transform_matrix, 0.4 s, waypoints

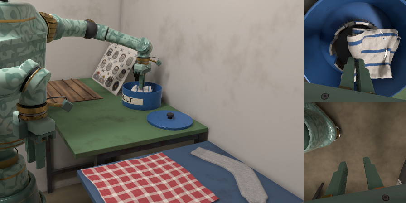R 328 -293 137, 0 0 -100, 87 -49 0, 30. L 409 617 99, 0 -1 -100, -25 -97 1, 6. Base. Camera 703 -902 537, -14 94 -32, 98 17 7
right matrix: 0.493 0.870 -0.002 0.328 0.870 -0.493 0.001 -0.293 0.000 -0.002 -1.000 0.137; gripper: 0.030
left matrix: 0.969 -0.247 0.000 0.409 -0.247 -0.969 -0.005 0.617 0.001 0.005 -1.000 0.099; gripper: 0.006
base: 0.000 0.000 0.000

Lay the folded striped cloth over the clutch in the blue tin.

right matrix: 0.491 0.871 -0.002 0.328 0.871 -0.491 0.000 -0.293 -0.001 -0.002 -1.000 0.137
left matrix: 0.969 -0.247 0.003 0.414 -0.247 -0.969 -0.001 0.638 0.003 0.000 -1.000 0.086; gripper: 0.004
